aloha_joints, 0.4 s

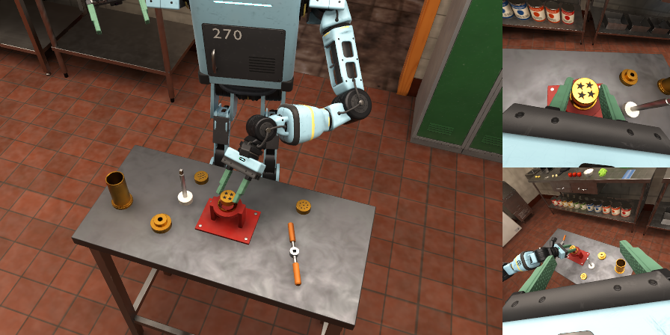R joints 33 110 14 137 -74 45 32, 364 -268 520, 76 41 -51, 45 -89 -5, 110. L joints 57 22 -63 97 20 -58 -138, 569 23 133, 71 -35 -62, -44 -90 1, 45. Torso joints 509. Base. Camera 1328 171 1140, -65 -7 -76, -13 99 1
[0.998, 0.390, -1.106, 1.690, 0.341, -1.014, -2.404, 0.41, 0.576, 1.917, 0.237, 2.384, -1.293, 0.787, 0.554, 1.00, 0.509, 0.000, 0.000, 0.000]

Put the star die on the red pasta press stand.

[0.991, 0.383, -1.115, 1.673, 0.330, -0.999, -2.402, 0.32, 0.576, 1.916, 0.236, 2.384, -1.294, 0.787, 0.554, 1.00, 0.509, 0.000, 0.000, 0.000]
